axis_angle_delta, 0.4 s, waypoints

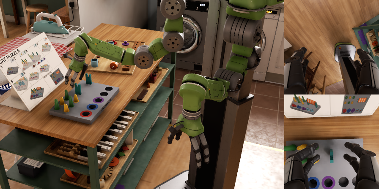R 441 -560 112, 16 -31 -94, -84 -54 3, 68, tips 18 -42 147, 18 42 147, -18 42 147, -18 -42 147. L 424 309 226, 0 0 -100, 0 -100 0, 126, tips 18 74 147, 18 -74 147, -18 -74 147, -18 74 147. Base. Camera 1089 948 1016, -50 -69 -53, -81 59 1

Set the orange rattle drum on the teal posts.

right position: -4.2 -5.8 2.7; rotation: 0.24 0.12 -0.96 12.8; gripper: 6.8; thumb: 0.0 0.0 0.0; index: 0.0 0.1 0.0; middle: 0.0 0.0 0.0; ring: 0.0 0.0 0.0
left position: 0.0 0.0 0.0; rotation: -0.10 -0.99 -0.05 0.1
base: 0.0 0.0 0.0
